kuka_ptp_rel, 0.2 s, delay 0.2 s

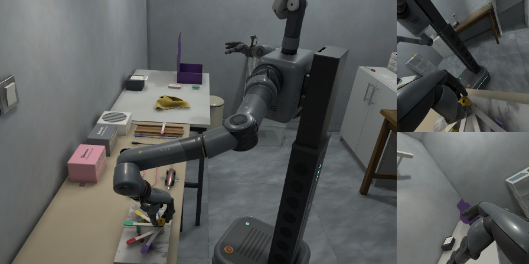R joints -8 16 40 138 -144 58 -109, 506 -375 385, 88 40 -26, 43 -90 10, 96, tips 17 -13 122, 29 106 123, 6 107 125, -18 107 121. L joints -33 76 19 71 108 -104 -142, 176 660 73, 0 0 -100, 30 96 0, 21, tips 18 -27 123, 25 -65 125, 6 -64 124, -14 -43 56. Torso joints 672. Camera -318 1295 818, 45 -76 -46, -85 -53 5

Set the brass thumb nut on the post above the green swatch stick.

R: PTP_REL {A1 0.30, A2 0.21, A3 0.23, A4 0.10, A5 0.07, A6 0.47, A7 0.16}
L: PTP_REL {A1 -5.86, A2 -2.17, A3 6.28, A4 0.87, A5 5.52, A6 6.48, A7 13.57}
L: GRIP(30.8)
L: SET_thumb({thumb_x -0.2, thumb_y 4.5, thumb_z 0.0})
L: SET_index({index_x 1.1, index_y -5.9, index_z 0.2})
L: SET_middle({middle_x 0.0, middle_y -5.1, middle_z 0.2})
L: SET_ring({ring_x -0.1, ring_y 0.1, ring_z 1.0})
SET_torso({t1 -2.2})
